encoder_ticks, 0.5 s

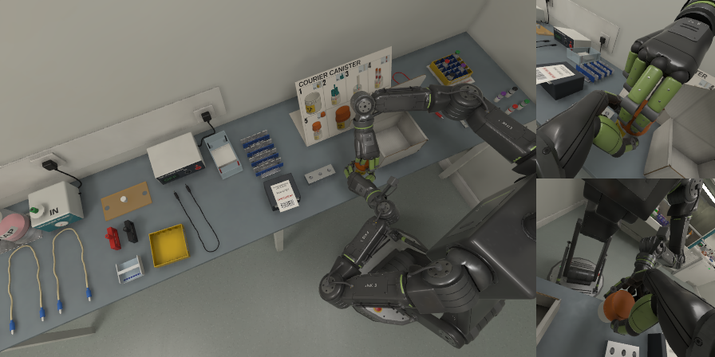R joints 89 5 -92 58 128 -97 -99, 441 23 202, -5 -2 -100, -90 43 4, 62, tips 16 8 125, 24 85 125, 7 85 125, -10 41 66, -22 39 59. L joints 30 39 -66 131 -12 -70 135, 437 31 148, 44 -73 -52, -85 -53 3, 48, tips 15 -15 124, 24 -78 126, 6 -78 125, -10 -43 56, -22 -42 51. Torso joints 451. Base. Camera 264 553 1183, 32 -20 -93, -62 -79 -4
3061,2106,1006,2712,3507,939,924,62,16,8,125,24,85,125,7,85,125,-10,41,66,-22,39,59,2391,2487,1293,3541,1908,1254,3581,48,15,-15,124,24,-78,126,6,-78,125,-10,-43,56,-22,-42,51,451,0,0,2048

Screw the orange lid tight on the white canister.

3069,2026,992,2618,3475,813,751,62,16,8,124,24,85,126,7,85,125,-10,40,66,-21,39,59,2392,2487,1293,3542,1910,1253,3580,33,19,-56,111,22,-57,122,6,-58,118,-10,-43,56,-22,-42,51,451,0,0,2048
